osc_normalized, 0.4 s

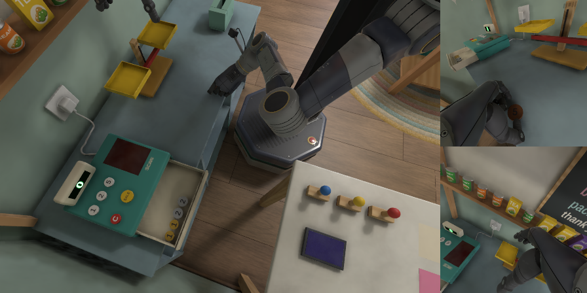R 580 -70 407, 17 17 -97, 72 -69 0, 96, tips 15 -12 123, 21 106 124, 4 106 125, -13 107 122, -28 104 102. L 366 -102 9, 15 -38 -91, -93 -36 0, 28, tips 16 -17 107, 16 -77 107, 6 -43 74, -10 -40 66, -22 -39 59. Camera 596 381 696, -17 -34 -93, -90 44 1

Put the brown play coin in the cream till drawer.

[0.000, 0.000, 0.000, 0.000, 0.000, 0.000, -1.00, 0.000, 0.000, 0.000, 0.000, 0.000, 0.000, 0.000, 0.000, 0.000, 0.000, 0.000, 0.000, 0.000, 0.000, 0.000, 0.001, 0.003, -0.062, 0.000, 0.000, 0.000, 0.40, 0.000, 0.000, 0.000, 0.000, 0.000, 0.000, 0.000, 0.000, 0.000, 0.000, 0.000, 0.000, 0.000, 0.000, 0.000]
